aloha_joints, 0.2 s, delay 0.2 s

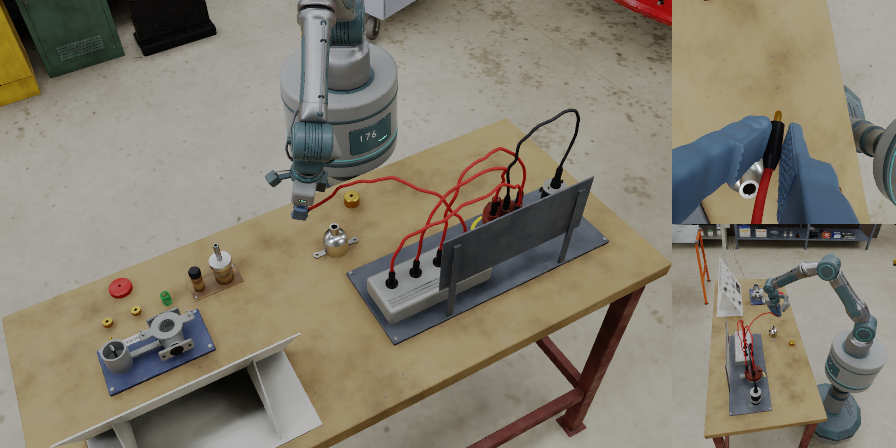R joints 39 38 91 -14 63 -83, 423 -386 133, -29 -4 -96, -75 63 20, 13. Torso joints 195. Base. Camera 1378 -852 1212, -59 34 -73, 56 83 -6
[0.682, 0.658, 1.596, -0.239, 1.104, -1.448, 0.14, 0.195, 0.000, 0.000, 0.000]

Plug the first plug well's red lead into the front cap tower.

[0.736, 0.472, 1.895, 0.245, 0.933, -1.608, 0.00, 0.195, 0.000, 0.000, 0.000]
